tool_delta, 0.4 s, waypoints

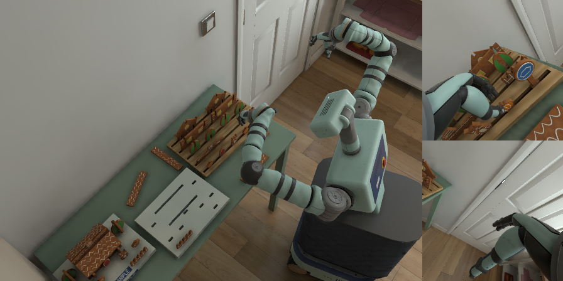R 422 1353 1361, 0 100 0, -59 0 80, 81, tips 13 -10 103, 18 89 104, 3 90 105. L 99 1573 1128, 0 100 0, 73 0 -68, 20, tips 12 -23 105, 18 -56 105, 4 -56 105. Base. Camera 1647, -3 83 55, 100 4 0

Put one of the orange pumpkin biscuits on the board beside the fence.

R500500500 L498500534500500499500t500500500i500500500m500501500 B500500500
